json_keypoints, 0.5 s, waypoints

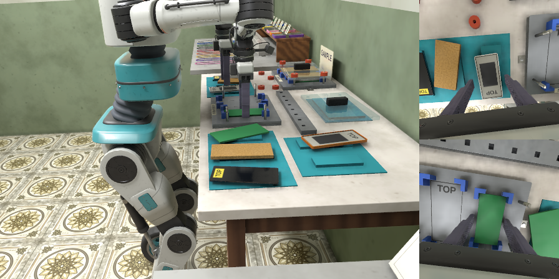R 348 -38 26, 0 0 -100, 1 -100 0, 77. L 298 276 52, 0 0 -100, 9 -100 0, 80. Base. Camera 247 -1225 437, -2 92 -40, 100 0 -5
{"right": {"points": [347.9, -38.1, 146.1, 347.5, 9.9, 26.0, 348.5, -86.8, 26.2]}, "left": {"points": [298.5, 275.7, 172.1, 302.6, 225.6, 52.1, 294.0, 325.6, 52.0]}, "base": [0.0, 0.0, 0.000]}

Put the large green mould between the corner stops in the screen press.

{"right": {"points": [346.8, -46.4, 188.5, 345.2, 9.6, 68.3, 348.4, -103.1, 68.7]}, "base": [0.1, -0.1, 0.000]}
